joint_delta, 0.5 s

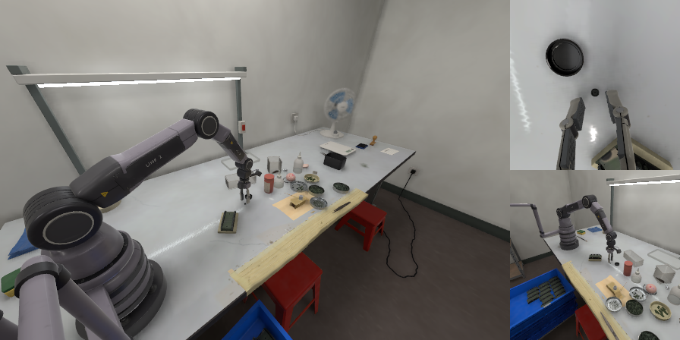R joints -2 68 77 0 36 0, 528 22 35, -1 0 -100, 4 -100 0, 26. Camera 49 -442 591, 66 55 -51, 64 -77 0

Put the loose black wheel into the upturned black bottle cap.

R501511500503486497500
